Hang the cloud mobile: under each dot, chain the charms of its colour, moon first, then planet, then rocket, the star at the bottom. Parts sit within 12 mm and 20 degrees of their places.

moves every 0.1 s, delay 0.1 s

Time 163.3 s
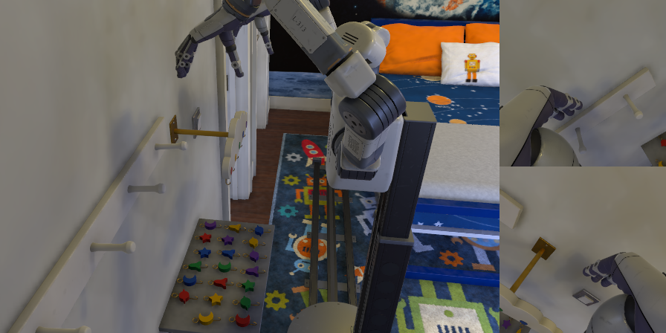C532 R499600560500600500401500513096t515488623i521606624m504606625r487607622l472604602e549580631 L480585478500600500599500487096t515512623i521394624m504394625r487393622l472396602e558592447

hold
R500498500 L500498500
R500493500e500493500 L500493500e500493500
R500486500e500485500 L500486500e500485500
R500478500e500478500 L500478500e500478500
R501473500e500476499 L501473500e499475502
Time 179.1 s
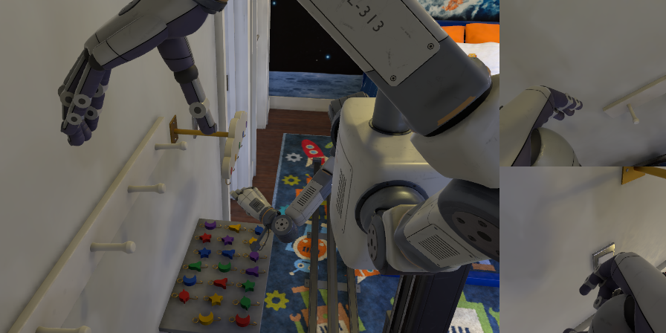C532 R489730560464549580439423520029t515517624i515576625m506544574r490540566l479539560e578679557 L476551349500600500600500500096t515512623i521394624m504394625r487393622l472396602e558557328

R491525548472514508500e495495505
R490525543472514510500e494498503
R489525537473514511500e493502500
R490527532473515512500e493506497
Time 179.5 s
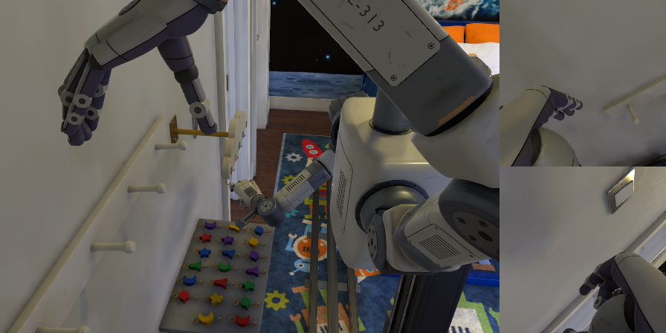C532 R486740578471573563455432558029t515517624i515576625m506544574r490540566l479539560e577677559 L476551349500600500600500500096t515512623i521394624m504394625r487393622l472396602e558557328

R488528523473514513500
R486529515474514513500
R484530507474513514500
R482531502474512514500
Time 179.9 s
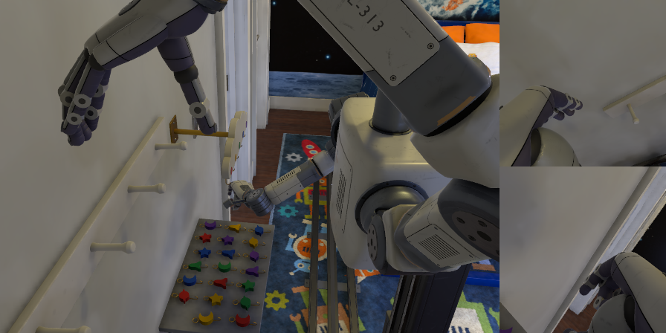C532 R482752587468586539478453585029t515517624i515576625m506544574r490540566l479539560e574680557 L476551349500600500600500500096t515512623i521394624m504394625r487393622l472396602e558557328

R479532495474512515500
R477531489475511515500
R479528486478510514500
R483523487483508511500
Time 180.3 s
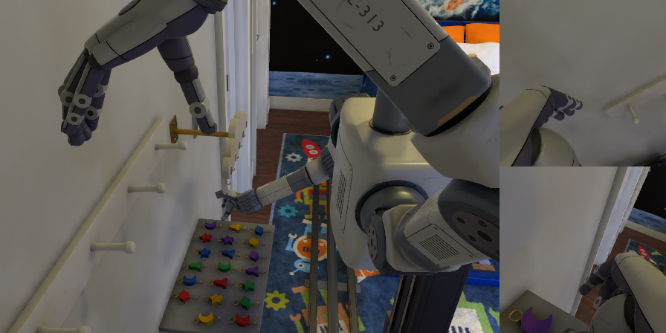C532 R475763586457589518497479598029t515517624i515576625m506544574r490540566l479539560e568687551 L476551349500600500600500500096t515512623i521394624m504394625r487393622l472396602e558557328

R491513493490505506500
R496505497
hold
hold
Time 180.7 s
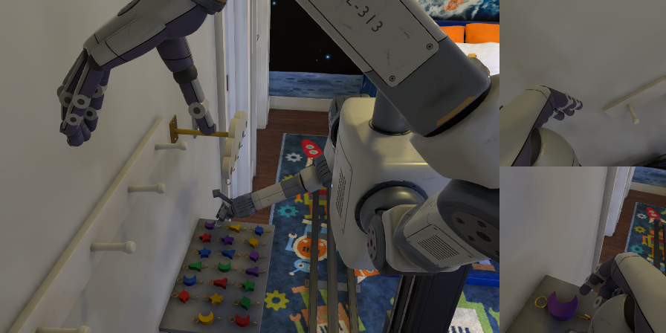C532 R469770582447585504508500600029t515517624i515576625m506544574r490540566l479539560e564690546 L476551349500600500600500500096t515512623i521394624m504394625r487393622l472396602e558557328

R491504502t500505500i500495500
R482508503
R480514503t500505500
R486516502t500505500i500495500
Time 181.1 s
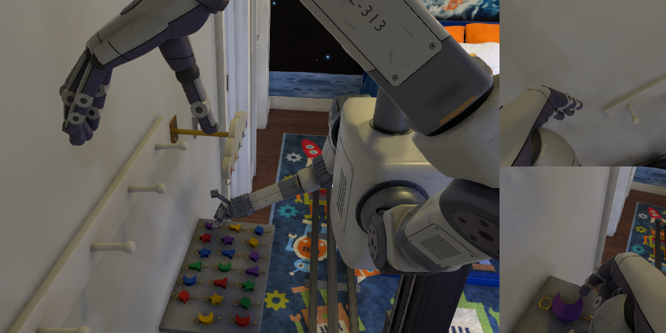C532 R466771582447585504508500600024t515520624i515573625m506544574r490540566l479539560e560691545 L477550349500600500600500500096t515512623i521394624m504394625r487393622l472396602e558557328

R493513501t500504500i500495500
R497507500t500504500
Rt500504500i500495500
Rt500505500i500495500
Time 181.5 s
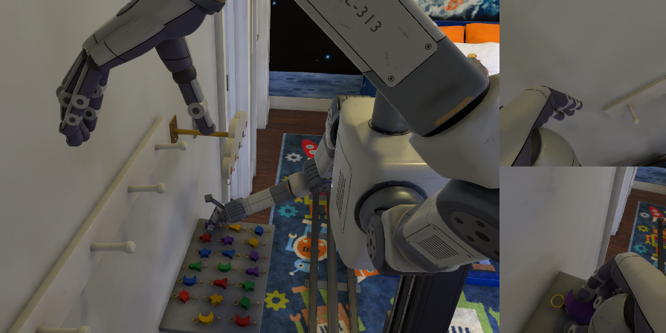C532 R462776583447585504508500600017t515525625i516568625m506544574r490540566l479539560e554693542 L476551349500600500600500500096t515512623i521394624m504394625r487393622l472396602e558557328

R500500500t500505500i500495500
Rt500505500i500495500
Rt500505500i500495500
Rt500502499i500497499
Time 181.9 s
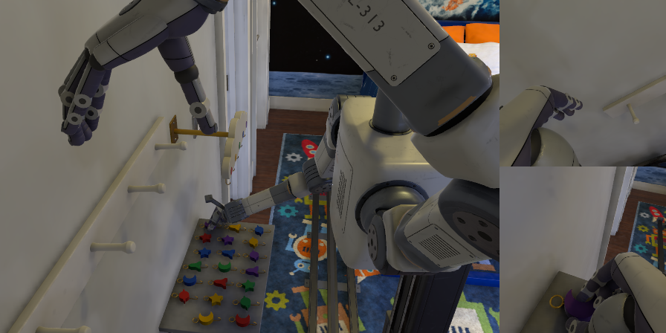C532 R462777583447585504508500600010t515529625i516564626m506544574r490540566l479539560e554693542 L476551349500600500600500500096t515512623i521394624m504394625r487393622l472396602e558557328

Rt500506498i501494498m500500499r500500499l500501499
R502495500t500510496i501490496m500500497r500500497l500500497
R505486500t501512497i502489497
R512472499500500504500m500500497r500500497l501500497
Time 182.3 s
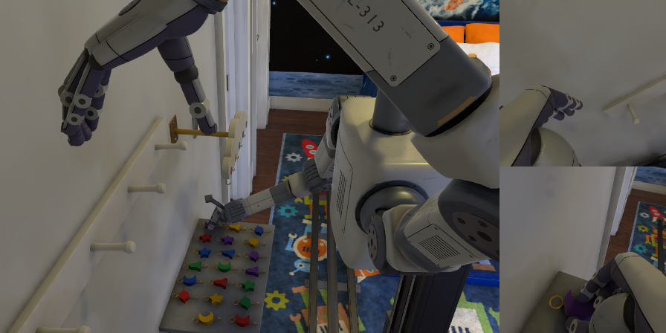C532 R462776582447585504508500600007t515530624i516562625m506544573r490540565l479539559e554693542 L476551349500600500600500500096t515512623i521394624m504394625r487393622l472396602e558557328

R520458497501501509500m500500497r500500497l501501497
R527449495501501515500i501489496m500500497
R530446495502501518500m500500497r500500497l500500498
R531447495502500519500m500500497r500500497l500500498
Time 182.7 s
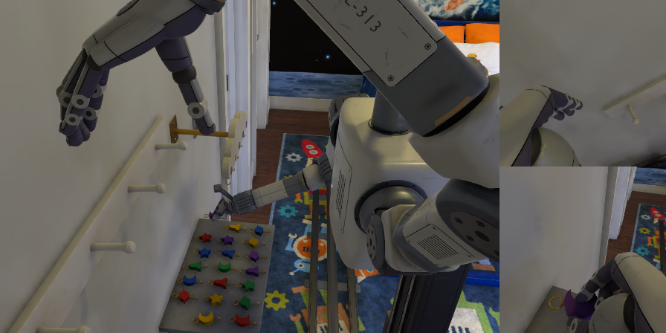C532 R467764582441581505508500600007t515531624i516562626m506544570r490540561l479540555e570689548 L476551349500600500600500500096t515512623i521394624m504394625r487393622l472396602e558557328

R530447494502501520500
R530447494502501520500m500500497r499501498l500501498
R530447494502501520500
R530448495503501520500m500500497
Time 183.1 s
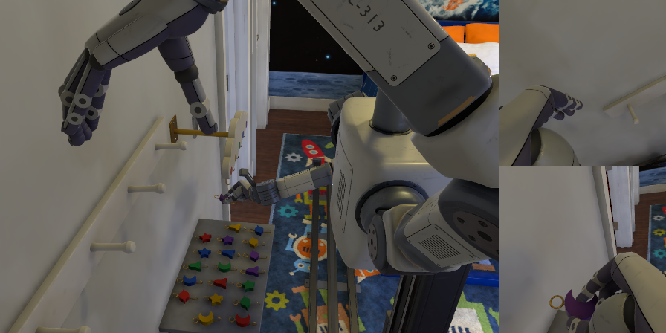C532 R479741579421561508510500600007t515531624i515561625m506544566r490540558l479540553e591682548 L476551349500600500600500500096t515512623i521394624m504394625r487393622l472396602e558557328

R530448494503501520500r500501499l500501499
R531448494503501521500
R530448494502501520500
R530448495502501520500m500501499r500501499e536491463
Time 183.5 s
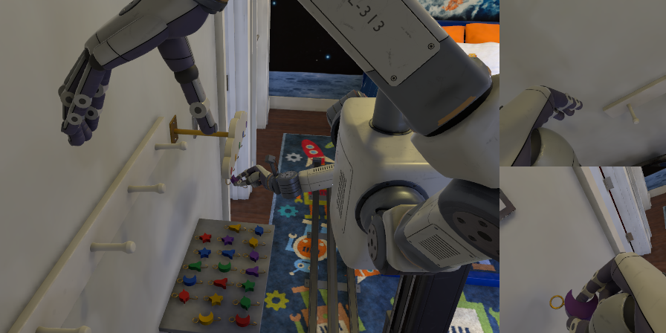C532 R490720577409539510511499599007t515531624i515561625m506544564r490541557l478541551e609678540 L476551349500600500600500500096t515512623i521394624m504394625r487393622l472396602e558557328

R530447495502501520500e532492460
R530448495503501521500e528494457
R529449494503501521500
R526453494502501519500
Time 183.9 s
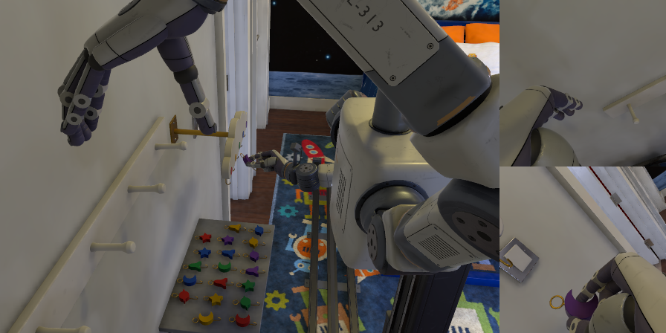C532 R501699576402515512512500599008t515531624i515561625m506545563r490542556l478541551e622674526 L476551349500600500600500500096t515512623i521394624m504394625r487393622l472396602e558557328

R521463496501501515500
R513476498501500510500
R506489499
hold
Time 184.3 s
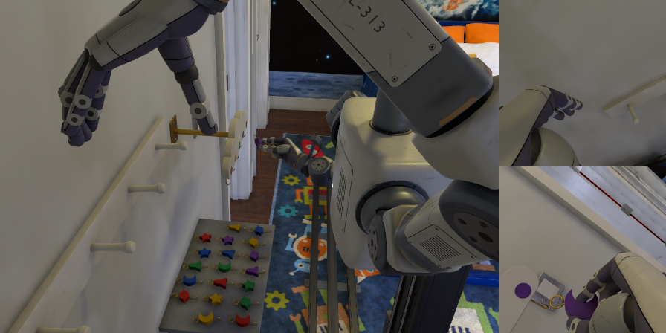C532 R510683574401494513513500599008t515531624i515561625m506545563r490542556l478541551e628672514 L476551348500600500600500500096t515512623i521394624m504394625r487393622l472396602e558557328

hold
hold
R490500502499500500500
R481501504497500501500
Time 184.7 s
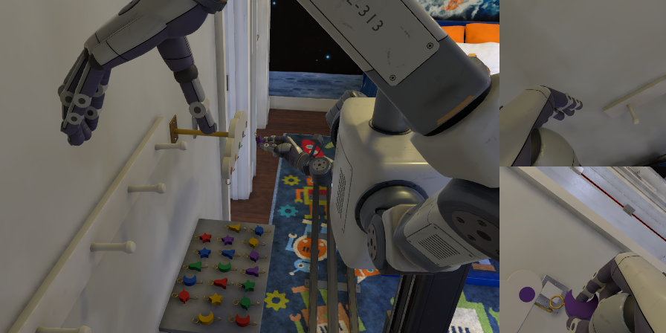C532 R510682574401493513513500599008t515531624i515561625m506545563r490542556l478541551e628672514 L476551349500600500600500500096t515512623i521394624m504394625r487393622l472396602e558557328

R477501505
R481501504
R487501502
R492501501500500501500
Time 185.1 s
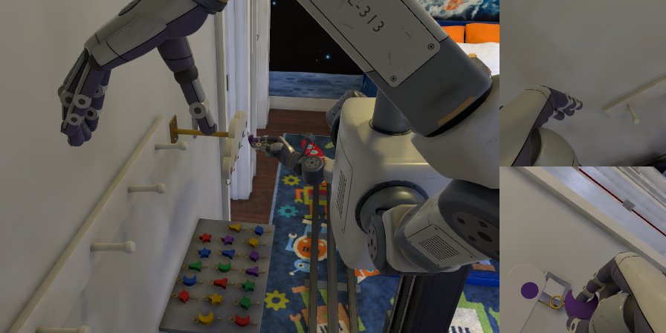C532 R503683575401492513513503599008t515531624i515561625m506545563r490542556l478541551e623676518 L476551349500600500600500500096t515512623i521394624m504394625r487393622l472396602e558557328

R495505501501500506500
R495509501502500512500e486517493
R494513501502500516500e483516500
R493511501502500517500
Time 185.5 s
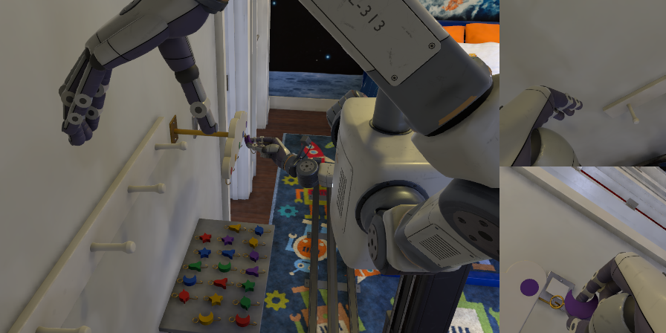C532 R500684576402485513513503599008t515531624i515561625m506545563r490542556l478541551e618681517 L477551349500600500600500500096t515512623i521394624m504394625r487393622l472396602e558557328

R492509501502500517500
R493507501503500517500
R496504500502500512500
hold
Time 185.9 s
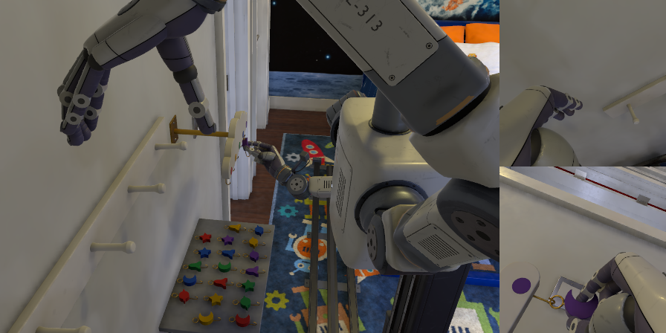C532 R498687576408463512512503599008t515531624i515561625m506545563r490542556l478541551e612685521 L476551349500600500600500500096t515512623i521394624m504394625r487393622l472396602e558557328

hold
hold
hold
Rt501506499i501495499
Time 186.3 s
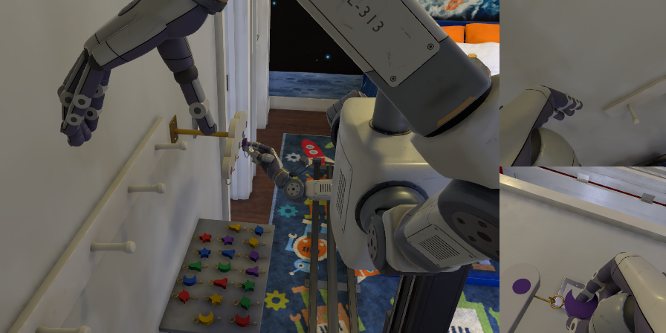C532 R497687576410459512512503599008t515531624i515561625m506545563r490542556l478541551e610686522 L476551348500600500600500500096t515512623i521394624m504394625r487393622l472396602e558557328

R501500500t501500500i500499500
R503500500t500498500i500502500
R505500499t500496500i500504500
R512505497500500498500t500490500i500511500m500500502r500499502l500499501
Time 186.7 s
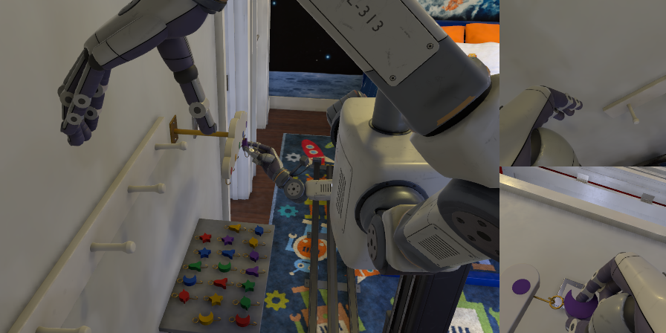C532 R498687576410459512512503599010t516529625i515562625m506545563r490542556l478541551e610686522 L476551349500600500600500500096t515512623i521394624m504394625r487393622l472396602e558557328

R519512493499500495500t500481500i500520500m500498506r500497503l501497503
R520524488497501489500t500484500i500516500m500499506r500499506l500498505
R515532484496502484500t500490500m500500506l500499503e517489488
R508536482496502481500m500500506r500500503l500500502e513491492
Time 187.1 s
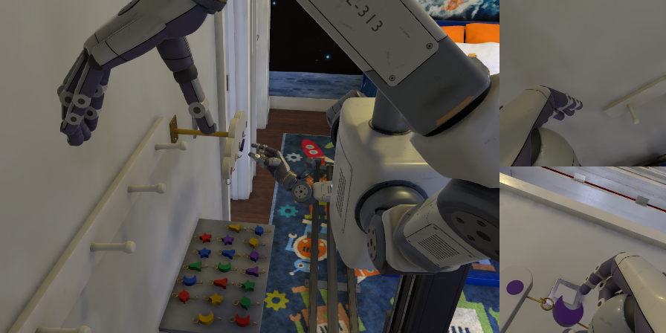C532 R504692574407465513513503599034t516513625i515580626m506544568r490540559l479539554e616683519 L476551349500600500600500500096t515512623i521394624m504394625r487393622l472396602e558557328

R504537482496502480500r500500502l501500502e510491498
R503537483495502480500m500499503r500500502e507494497
R503537483495503480500r500500502e505495500
R503537483495503480500m500500501r500500502l500500502e503497501
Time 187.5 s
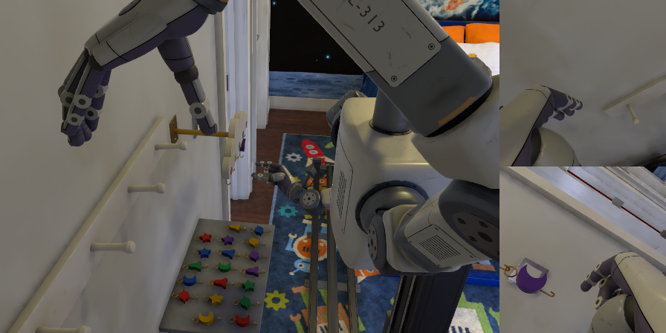C532 R506707567402491517517505598038t515510625i515582625m506544573r490540563l479539557e620680517 L476551349500600500600500500096t515512623i521394624m504394625r487393622l472396602e558557328

R503537483495502480500t499501500r500500502e500500498
R502536483495502480500l500500502e498501503
R502536483495502480500e496503504
R502537483495502479500e494505503
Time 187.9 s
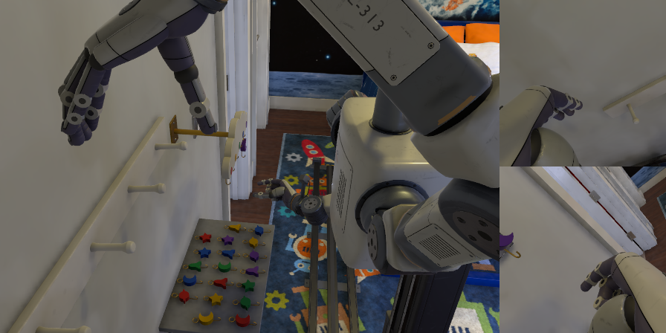C532 R507720562403514520521506598038t515510625i515582625m506544574r490540565l479539559e620679517 L476551349500600500600500500096t515512623i521394624m504394625r487393622l472396602e558557328

R502537484495502479500e492509496
R501537484496503479500e489511495
R501537483496503480500e487513495
R501537483495502480500
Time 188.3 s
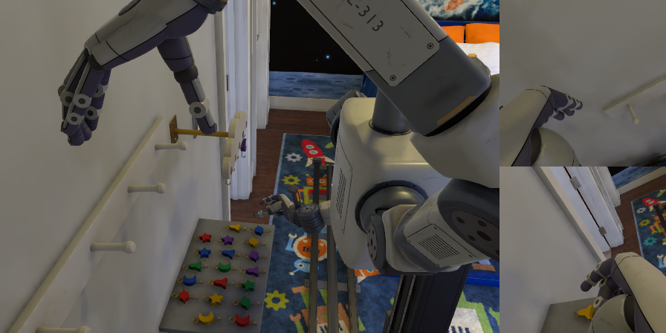C532 R508737554413544522527505596037t515511625i516582625m506544574r490540566l479539559e617682516 L476551349500600500600500500096t515512623i521394624m504394625r487393622l472396602e558557328

R501537483495502480500e483514501
R501537484495502479500e480515503
R500537484495503480500e477515506
R500538484495503480500e475516502
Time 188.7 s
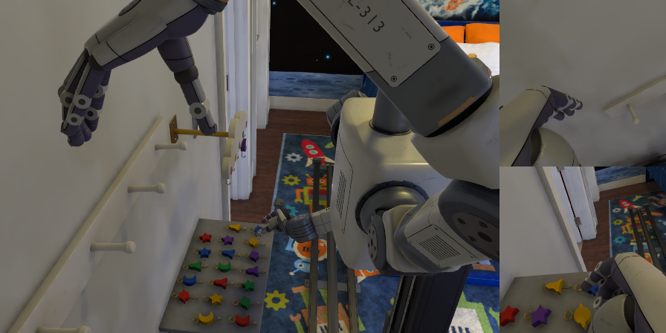C532 R510752548428566521531503595037t515511625i516582625m506544574r490540566l479539559e611687516 L476551348500600500600500500096t515512623i521394624m504394625r487393622l472396602e558557328

R500536485495502480500
R500530487496502483500
R500522490497501488500
R501513494498501493500
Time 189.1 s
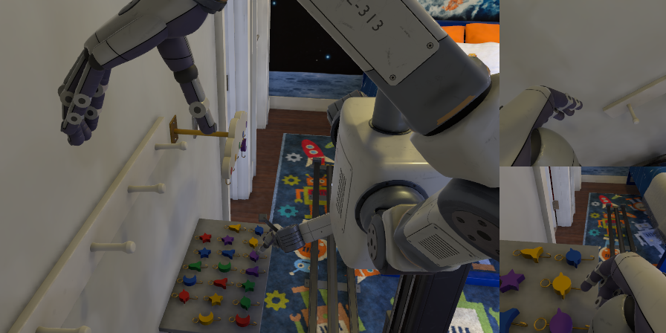C532 R510766542448583519534501594037t515511625i516582625m506544574r490540566l479539559e602694515 L476551349500600500600500500096t515512623i521394624m504394625r487393622l472396602e558557328

hold
hold
hold
hold
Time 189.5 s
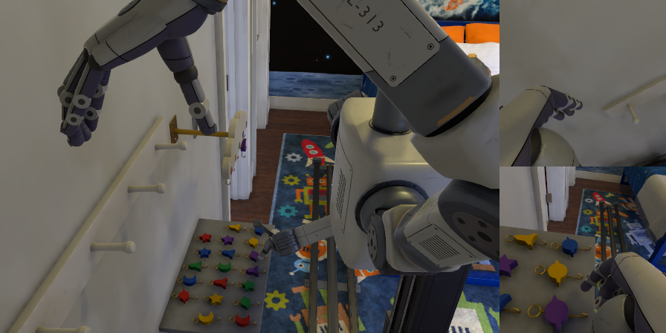C532 R511770540454587518535500594037t515511625i516582625m506544574r490540566l479539559e599695514 L476551349500600500600500500096t515512623i521394624m504394625r487393622l472396602e558557328

R491504503t500503500i499495500
R483509506
R481515507t501504500i500495500
R486517505t500503500i500495500
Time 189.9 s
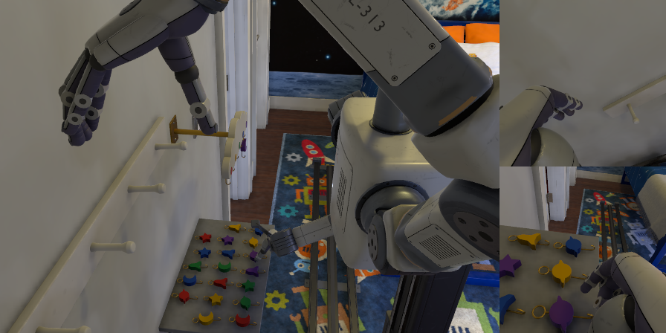C532 R509771541453587518535500594035t515512625i515580625m506544574r490540566l479539559e597696514 L476551349500600500600500500096t515512623i521394624m504394625r487393622l472396602e558557328

R493513503t500504500i500495500
R497507501t500504500i500495500
R500503500t500504500i500495500
Rt500505500i500495500
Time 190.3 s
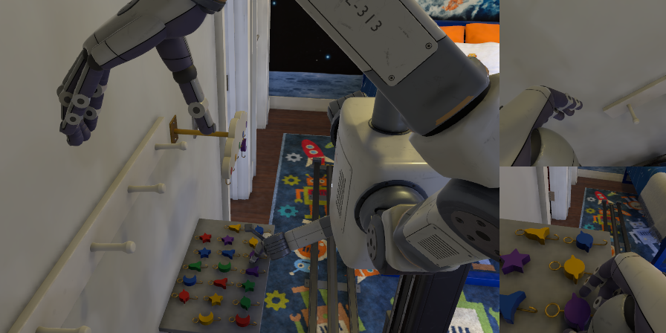C532 R504776543453587518535500594027t515517625i515573625m506544574r490540566l479539559e592699514 L476551349500600500600500500096t515512623i521394624m504394625r487393622l472396602e558557328

Rt500505500i500495500
Rt500506500i500495500
Rt500506500i500495500
Rt500502499i500498499
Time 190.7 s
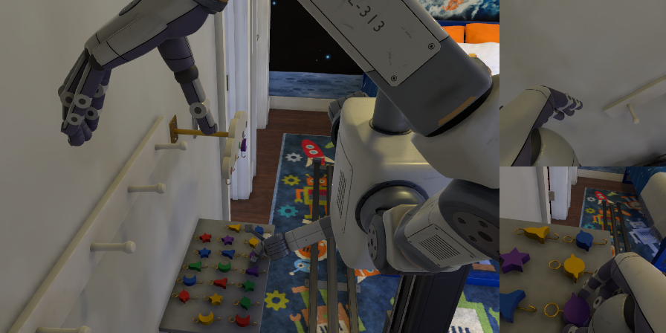C532 R504777543453587518535500594020t515521625i515569626m506544574r490540566l479539559e591699514 L476551349500600500600500500096t515512623i521394624m504394625r487393622l472396602e558557328

Rt500506498i501494498m500500499r500500499l500500499
R502494500t500510497i501490497m500500497r500500497l500500498
R504485500500500501500t501513497i502488497l501500497
R506471503501500505500m500500497r500500497
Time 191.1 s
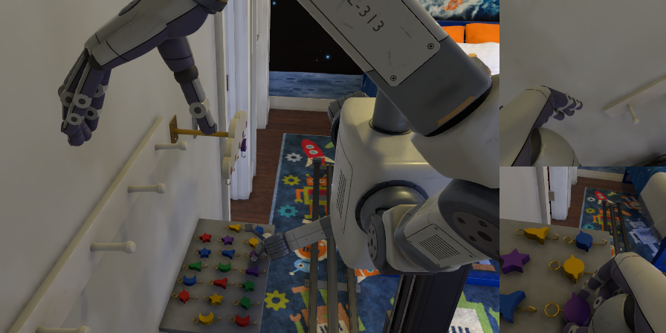C532 R504775543453587518535500594017t515524624i515567625m506544572r490540564l478539558e592699514 L476551349500600500600500500096t515512623i521394624m504394625r487393622l472396602e558557328

R508459510502500512500t501511498m500500497r500500497l501501497
R508452517503500518500m500500497r500500497
R508452521503500521500m500500497r500500497l500501498e534477515
R506454522503500522500m500500497r500500497l500500498
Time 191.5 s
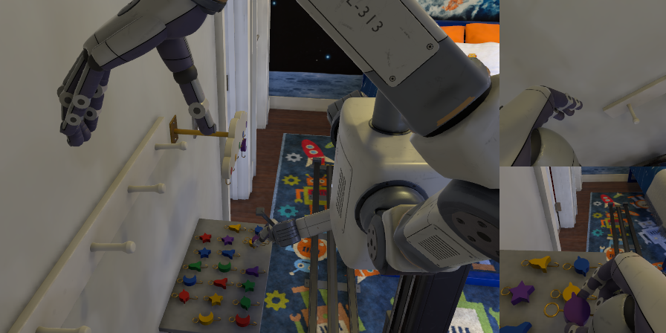C532 R507760547440577520535504594017t515524624i516566625m507544569r490540561l479540555e602693516 L476551349500600500600500500096t515512623i521394624m504394625r487393622l472396602e558557328

R505456522503500522500
R504457522503500521500m500500497r500501498l500501498
R505457522503500521500
R505456522503500522500m500500497r499501498l500501498
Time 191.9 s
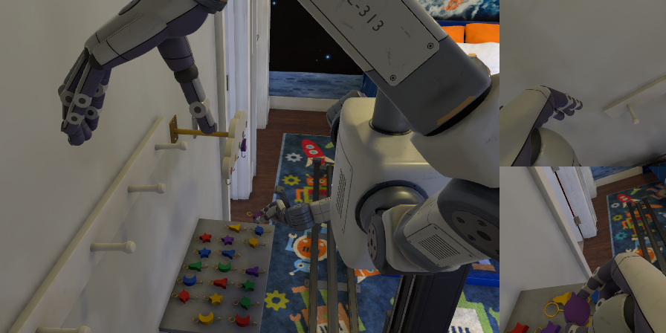C532 R508744555423559522533509594017t515524624i516566625m507544566r491540558l479540553e613685521 L476551349500600500600500500096t515512623i521394624m504394625r487393622l472396602e558557328

R505456522503501522500
R504457522503501522500
R504458523503501522500m500501499r500502499l500501500
R504457523503500522500
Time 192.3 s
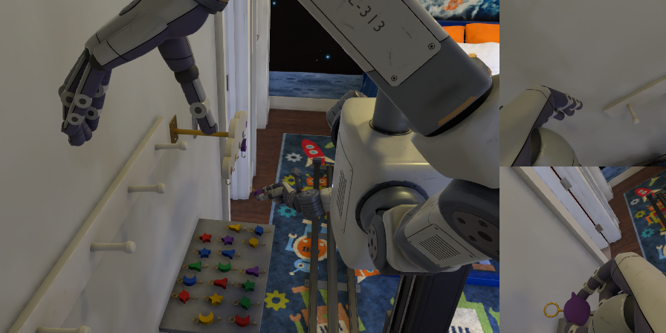C532 R509724564408531524530516594017t515524624i516566625m507544563r490541556l478541551e620678520 L476551349500600500600500500096t515512623i521394624m504394625r487393622l472396602e558557328

R503457522503500521500
R503461520503500519500
R502468516502501516500
R502480511501501511500
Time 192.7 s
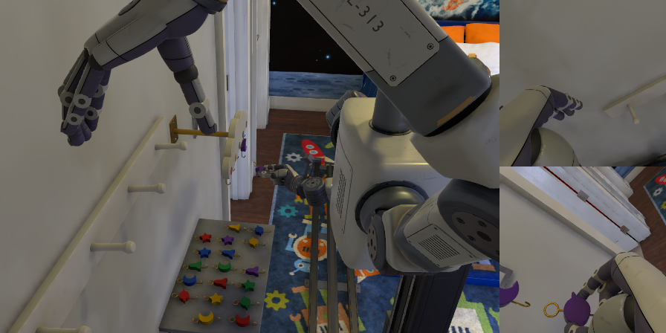C532 R510708572403507524525520595017t515524624i516566625m507545563r490543556l478542551e624675518 L476551349500600500600500500096t515512623i521394624m504394625r487393622l472396602e558557328

hold
hold
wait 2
R500500500t502512498
R495499501e497500507
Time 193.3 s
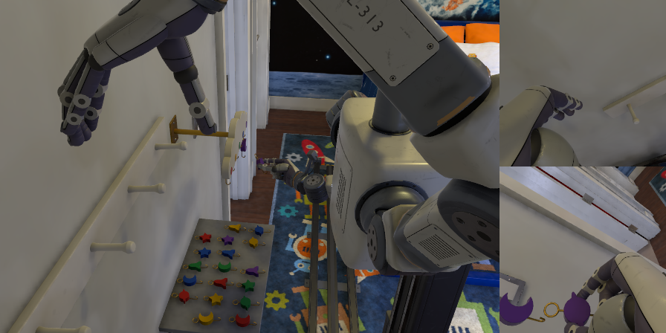C532 R510703575403498525524522595017t515524624i516566625m507545563r490543556l478542551e624675517 L476551349500600500600500500096t515512623i521394624m504394625r487393622l472396602e558557328

R485499502499499500500e491505512
R478499503
R479500504
R484500503
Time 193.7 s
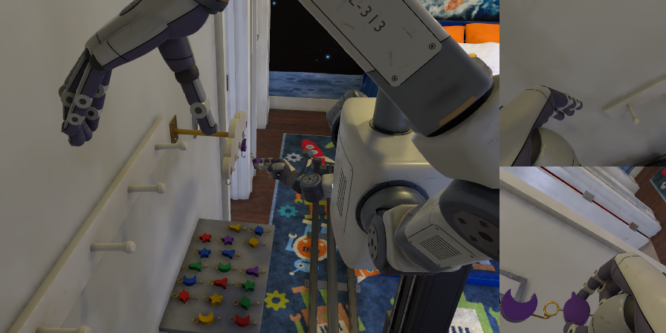C532 R506703575403498524523522595017t516524625i516567625m507545563r490543556l478542551e621677521 L476551349500600500600500500096t515512623i521394624m504394625r487393622l472396602e558557328

R490501501
R493503501500500503500
R495507501501500509500
R494511501502500514500
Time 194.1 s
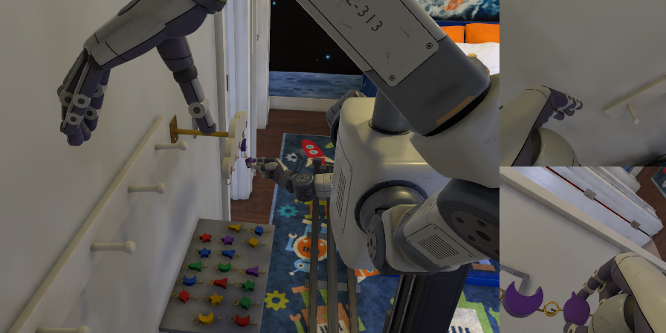C532 R501703576403497524523523595017t516524625i516567625m507545563r490543556l478542551e617680522 L476551349500600500600500500096t515512623i521394624m504394625r487393622l472396602e558557328

R493512500503500517500
R492510501503499517500
R493508501502499517500
R495505501502499514500
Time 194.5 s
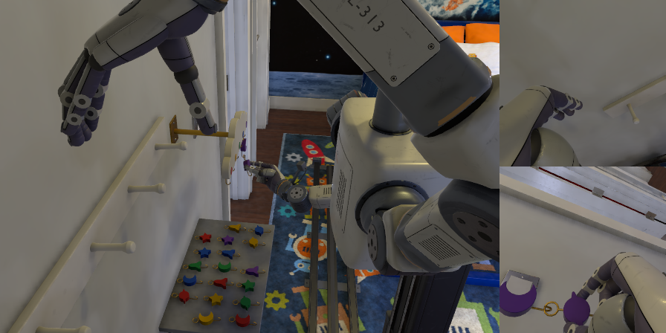C532 R499706576406477524518524595017t516524625i516567625m507545563r490543556l478542551e611687519 L476551349500600500600500500096t515512623i521394624m504394625r487393622l472396602e558557328

R498503500501500508500
hold
hold
hold
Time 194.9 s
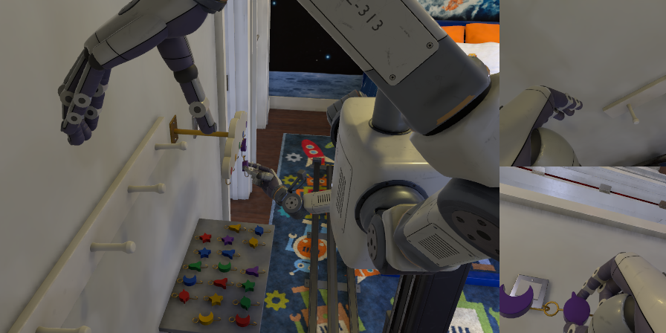C532 R497707576409465523515524596017t516524625i516567625m507545563r490543556l478542551e607689521 L476551349500600500600500500096t515512623i521394624m504394625r487393622l472396602e558557328

hold
Rt500506499i500494499
R501500501t500501500i500499500
R502500500t500498500i500502500
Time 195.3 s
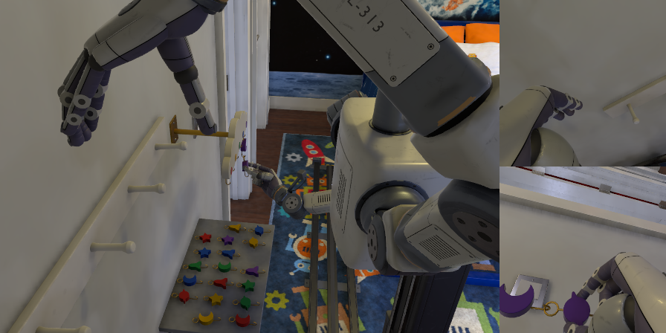C532 R497707576409465523515524596017t516524625i516567625m507545563r490543556l478542551e607689521 L476551349500600500600500500096t515512623i521394624m504394625r487393622l472396602e558557328

R505500499t500496500i500504500
R514502496499500497500t500492500i500508500m500499503r500499502l500499501
R523506493499500493500t500494500i500508500m500499507r500497503l501498505
R522515486499499487500t499497500m500498507r500498506l500499503
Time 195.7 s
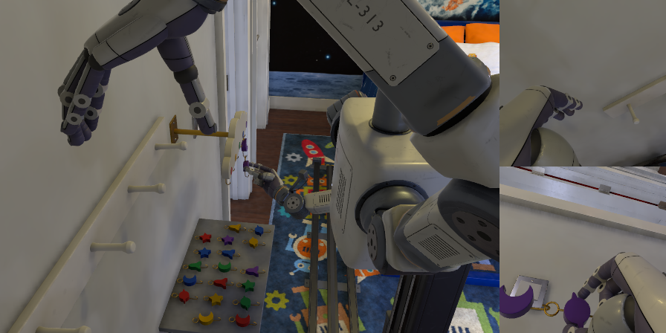C532 R499707576409466523515524596023t516520625i515571625m507545563r490543556l478542551e609688520 L476551349500600500600500500096t515512623i521394624m504394625r487393622l472396602e558557328

R513522480499498482500i500502500m500499507r500499504l501498505e517489489
R500527476500497479500m500500505l500499504e509493497
R492530474500497478500r500500502e502498499
R487531474500497479500m500501502r500500502e497503500
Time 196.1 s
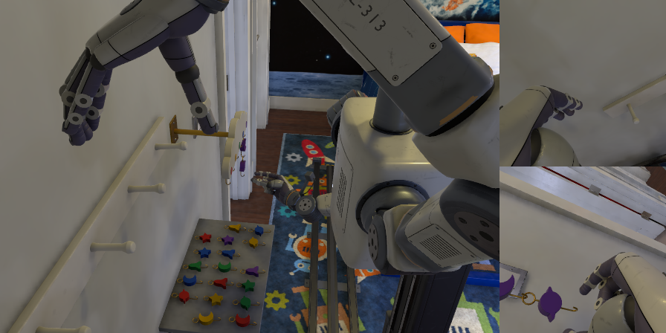C532 R505715569403486521518522596028t515516625i515577625m507543572r490540562l478539557e616683517 L477550349500600500600500500096t515512623i521394624m504394625r487393622l472396602e558557328

R486531474499497479500r500500502l501500501e494504503
R487531474499497478500r500500502l501500501e492506503
R487531474500497478500r500500502e491508499
R487531474500497478500r500500502
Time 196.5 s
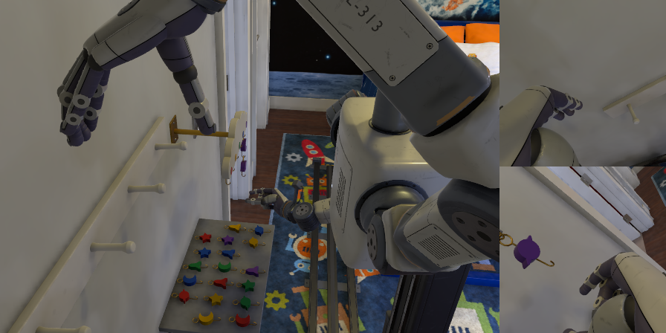C532 R500729559403514518520517597029t515516625i515577625m507544574r490540564l479539559e614685518 L476551349500600500600500500096t515512623i521394624m504394625r487393622l472396602e558557328

R486531474500497478500
R486531474500497478500
R486531474500497478500
R485531474500496478500
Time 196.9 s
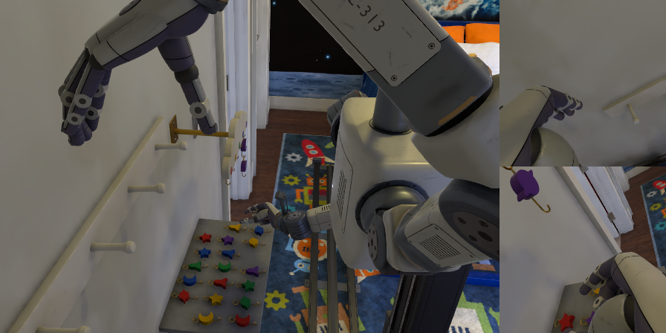C532 R496740550409538515520512597029t515516625i515577625m507544574r490540566l479539559e609689515 L476551349500600500600500500096t515512623i521394624m504394625r487393622l472396602e558557328

R485531474499496478500e474515500
R485531474499497478500e470515504
R485531474500497478500e466515507
R485532474500497478500e463515502
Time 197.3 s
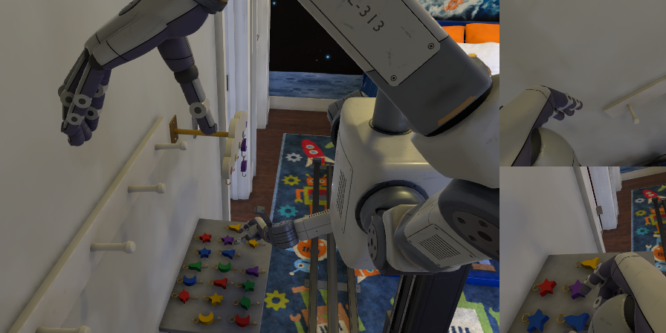C532 R490755539425565510518506598029t515516625i515577625m507544574r490540566l479539559e599695515 L476551349500600500600500500096t515512623i521394624m504394625r487393622l472396602e558557328

R485531475500497479500e464515494
R487526478499497482500e468513491
R490519483499498486500e474509497
R495510491e484504502
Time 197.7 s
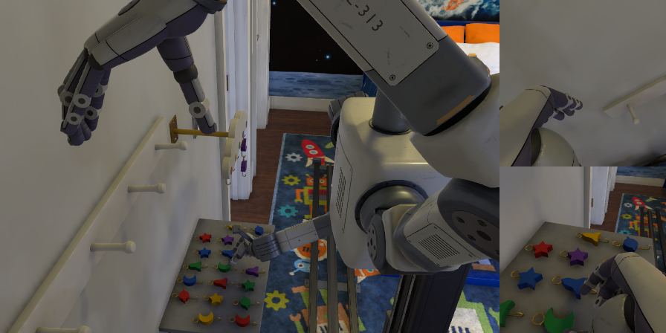C532 R486767529445583508515501599029t515516625i515577625m507544574r490540566l479539559e586701514 L476551349500600500600500500096t515512623i521394624m504394625r487393622l472396602e558557328

R498504497500500497500
R501501501
hold
hold
